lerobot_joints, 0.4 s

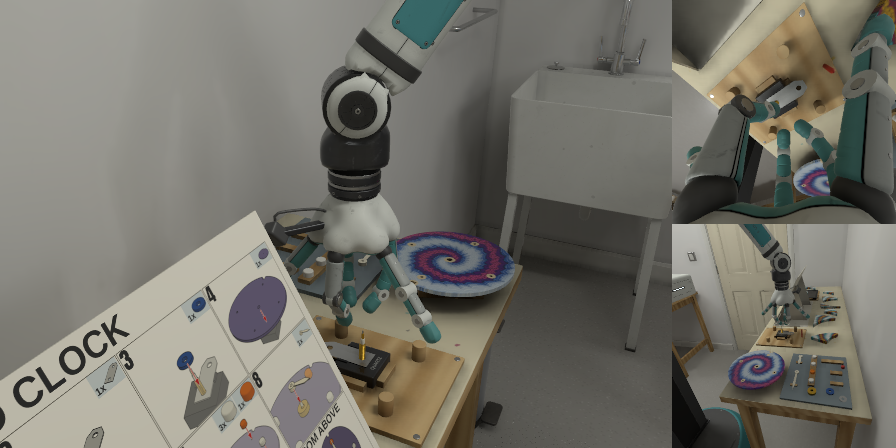R joints -36 46 98 4 36 120, 500 328 97, -3 2 -100, 5 -100 -3, 27, tips 0 -22 146, 107 -35 135, 13 17 146, -13 17 147, -113 -36 129. Torso joints 835. Base. Camera 192 906 524, 45 -78 -43, -86 -50 1
{"j1.pos": -35.7, "j2.pos": 46.4, "j3.pos": 98.3, "j4.pos": 3.6, "j5.pos": 35.7, "j6.pos": 119.6, "grip.pos": 17, "thumb_x.pos": 0.0, "thumb_y.pos": -21.6, "thumb_z.pos": 146.4, "index_x.pos": 106.8, "index_y.pos": -35.0, "index_z.pos": 134.6, "middle_x.pos": 12.9, "middle_y.pos": 17.2, "middle_z.pos": 146.3, "ring_x.pos": -13.0, "ring_y.pos": 17.3, "ring_z.pos": 146.6, "little_x.pos": -112.7, "little_y.pos": -36.4, "little_z.pos": 129.4, "t1.pos": 834.7, "forward.pos": 0.0, "left.pos": 0.0, "turn_left.pos": 0.0}

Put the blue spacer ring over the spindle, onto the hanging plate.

{"j1.pos": -35.7, "j2.pos": 46.4, "j3.pos": 98.3, "j4.pos": 3.6, "j5.pos": 35.7, "j6.pos": 119.6, "grip.pos": 96, "thumb_x.pos": 0.0, "thumb_y.pos": -90.0, "thumb_z.pos": 146.6, "index_x.pos": 109.8, "index_y.pos": -35.8, "index_z.pos": 131.6, "middle_x.pos": 51.8, "middle_y.pos": 72.3, "middle_z.pos": 146.2, "ring_x.pos": -52.4, "ring_y.pos": 72.4, "ring_z.pos": 146.6, "little_x.pos": -113.0, "little_y.pos": -36.4, "little_z.pos": 129.2, "t1.pos": 834.7, "forward.pos": 0.0, "left.pos": 0.2, "turn_left.pos": 0.0}
